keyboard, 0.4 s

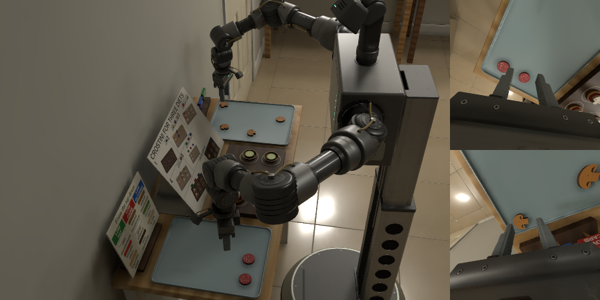R -69 1275 1861, 0 100 0, -37 0 -93, 42. L -62 1210 998, 0 100 0, -14 0 99, 42. Base. Camera 1346, -3 65 76, 100 5 0

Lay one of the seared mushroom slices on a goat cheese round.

R> a2 f20 w11 e3
